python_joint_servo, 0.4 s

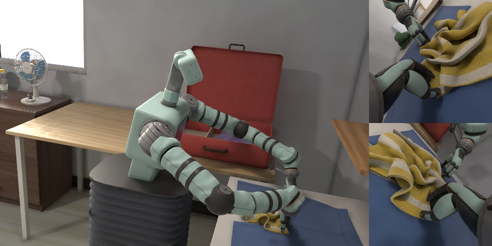R joints 69 45 -60 75 113 -63 -27, 583 -110 -2, 0 0 -100, 24 97 0, 26, tips 13 20 104, 18 58 105, 3 59 105. L joints 73 36 -61 64 115 -65 -29, 608 69 1, 0 0 -100, -22 98 0, 27, tips 12 -19 104, 17 -58 106, 3 -59 105. Torso joints 185. Base. Camera 391 -1293 748, -18 93 -31, 97 21 8
right.servo_j([1.196, 0.783, -1.046, 1.315, 1.975, -1.104, -0.468])
right.gripper.move(0.026)
right.move_thumb(0.013, 0.020, 0.104)
right.move_index(0.018, 0.058, 0.105)
right.move_middle(0.003, 0.059, 0.105)
left.servo_j([1.280, 0.631, -1.059, 1.116, 2.002, -1.137, -0.508])
left.gripper.move(0.027)
left.move_thumb(0.012, -0.019, 0.104)
left.move_index(0.017, -0.058, 0.106)
left.move_middle(0.003, -0.059, 0.105)
torso.move(0.185)
base.move(0.000, 0.000, 0.000)

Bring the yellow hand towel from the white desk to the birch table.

right.servo_j([1.193, 0.782, -1.045, 1.313, 1.974, -1.103, -0.471])
right.gripper.move(0.000)
right.move_thumb(0.015, 0.041, 0.098)
right.move_index(0.018, 0.044, 0.101)
right.move_middle(0.003, 0.051, 0.103)
left.servo_j([1.278, 0.627, -1.059, 1.112, 2.000, -1.135, -0.511])
left.gripper.move(0.000)
left.move_thumb(0.015, -0.040, 0.099)
left.move_index(0.017, -0.044, 0.101)
left.move_middle(0.004, -0.052, 0.103)
base.move(0.000, 0.000, -0.001)
